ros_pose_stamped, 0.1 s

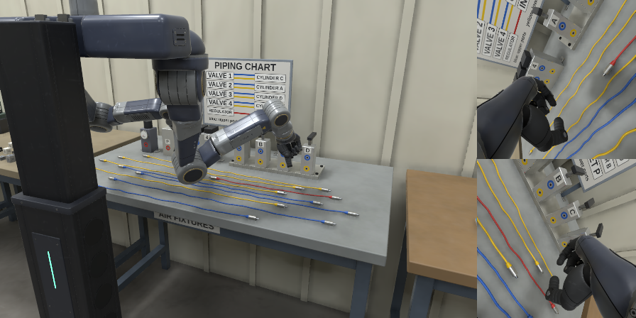R 453 -410 956, 6 -33 -94, 97 22 -1, 11, tips 17 29 106, 18 66 107, 6 43 74, -10 40 66, -21 39 59. L 447 -4 961, 10 37 -92, -98 22 -2, 12, tips 17 -28 106, 18 -66 107, 6 -43 74, -10 -40 66, -22 -39 60. Base. Camera -654 -611 1366, 89 31 -33, 33 -94 0
right_pose: {position: {x: 0.4526, y: -0.4103, z: 0.9563}, orientation: {x: 0.613, y: 0.771, z: -0.110, w: 0.129}}
right_gripper: {position: 0.0111}
right_thumb: {thumb_x: 0.0174, thumb_y: 0.0286, thumb_z: 0.1063}
right_index: {index_x: 0.0175, index_y: 0.0659, index_z: 0.1075}
right_middle: {middle_x: 0.0061, middle_y: 0.0434, middle_z: 0.0739}
right_ring: {ring_x: -0.0096, ring_y: 0.0402, ring_z: 0.0659}
right_little: {little_x: -0.0211, little_y: 0.0390, little_z: 0.0595}
left_pose: {position: {x: 0.4473, y: -0.0038, z: 0.9608}, orientation: {x: -0.615, y: 0.764, z: 0.113, w: 0.158}}
left_gripper: {position: 0.0116}
left_thumb: {thumb_x: 0.0174, thumb_y: -0.0279, thumb_z: 0.1062}
left_index: {index_x: 0.0176, index_y: -0.0657, index_z: 0.1072}
left_middle: {middle_x: 0.0063, middle_y: -0.0434, middle_z: 0.0744}
left_ring: {ring_x: -0.0099, ring_y: -0.0400, ring_z: 0.0661}
left_little: {little_x: -0.0215, little_y: -0.0390, little_z: 0.0598}
base: {forward: 0.0000, left: 0.0000, turn_left: 0.000}

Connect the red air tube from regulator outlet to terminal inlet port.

right_pose: {position: {x: 0.4536, y: -0.4623, z: 0.9429}, orientation: {x: 0.599, y: 0.774, z: -0.130, w: 0.159}}
right_gripper: {position: 0.0116}
right_thumb: {thumb_x: 0.0174, thumb_y: 0.0281, thumb_z: 0.1065}
right_index: {index_x: 0.0174, index_y: 0.0662, index_z: 0.1076}
right_middle: {middle_x: 0.0061, middle_y: 0.0434, middle_z: 0.0741}
right_ring: {ring_x: -0.0097, ring_y: 0.0396, ring_z: 0.0659}
right_little: {little_x: -0.0208, little_y: 0.0391, little_z: 0.0596}
left_pose: {position: {x: 0.4549, y: -0.0405, z: 0.9476}, orientation: {x: -0.597, y: 0.770, z: 0.129, w: 0.184}}
left_thumb: {thumb_x: 0.0175, thumb_y: -0.0278, thumb_z: 0.1059}
left_index: {index_x: 0.0176, index_y: -0.0659, index_z: 0.1073}
left_middle: {middle_x: 0.0063, middle_y: -0.0435, middle_z: 0.0752}
left_ring: {ring_x: -0.0099, ring_y: -0.0400, ring_z: 0.0667}
left_little: {little_x: -0.0209, little_y: -0.0390, little_z: 0.0593}
base: {forward: 0.0001, left: 0.0000, turn_left: 0.000}
